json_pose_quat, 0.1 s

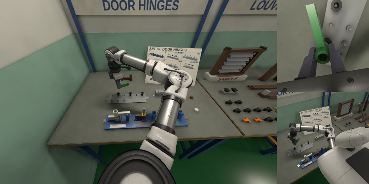R 761 115 100, 2 1 -100, -91 -40 -2, 24. Base. Camera 252 -4 518, 72 -3 -69, -4 -100 0
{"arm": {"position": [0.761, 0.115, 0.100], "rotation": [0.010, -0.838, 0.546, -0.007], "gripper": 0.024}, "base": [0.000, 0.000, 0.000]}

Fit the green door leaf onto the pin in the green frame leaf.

{"arm": {"position": [0.725, 0.065, 0.118], "rotation": [0.006, -0.819, 0.573, -0.004], "gripper": 0.016}}
